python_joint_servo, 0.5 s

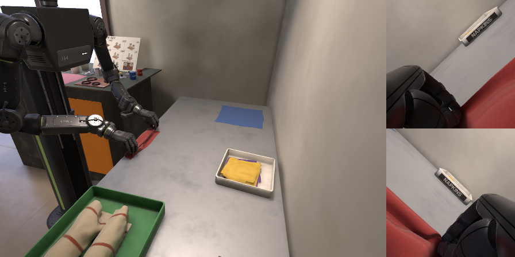R joints -14 17 -37 102 -53 -38 69, 406 -85 825, 44 2 -90, 90 5 44, 0, tips 13 33 103, 14 46 105, 3 43 105, -11 38 102, -23 40 92. L joints -11 29 -41 104 -50 -40 78, 406 134 825, 44 -2 -90, -90 5 -44, 0, tips 14 -38 102, 16 -48 105, 3 -46 104, -11 -42 102, -23 -44 92. Torso joints 851. Base. Camera 858 -811 1383, -21 85 -48, 97 25 3
right.servo_j([-0.245, 0.292, -0.638, 1.781, -0.925, -0.665, 1.206])
right.gripper.move(0.000)
right.move_thumb(0.013, 0.033, 0.103)
right.move_index(0.014, 0.046, 0.105)
right.move_middle(0.003, 0.043, 0.105)
right.move_ring(-0.011, 0.038, 0.102)
right.move_little(-0.023, 0.040, 0.092)
left.servo_j([-0.201, 0.502, -0.707, 1.824, -0.879, -0.702, 1.369])
left.gripper.move(0.000)
left.move_thumb(0.014, -0.038, 0.102)
left.move_index(0.016, -0.048, 0.105)
left.move_middle(0.003, -0.046, 0.104)
left.move_ring(-0.011, -0.042, 0.102)
left.move_little(-0.023, -0.044, 0.092)
torso.move(0.851)
base.move(0.000, 0.000, 0.000)

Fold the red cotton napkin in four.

right.servo_j([-0.210, 0.285, -0.635, 1.753, -0.896, -0.660, 1.192])
right.move_thumb(0.015, 0.051, 0.095)
right.move_index(0.016, 0.032, 0.100)
right.move_middle(0.004, 0.038, 0.102)
right.move_ring(-0.010, 0.039, 0.102)
left.servo_j([-0.164, 0.491, -0.707, 1.794, -0.850, -0.692, 1.353])
left.move_thumb(0.015, -0.054, 0.094)
left.move_index(0.016, -0.034, 0.100)
left.move_middle(0.004, -0.042, 0.102)
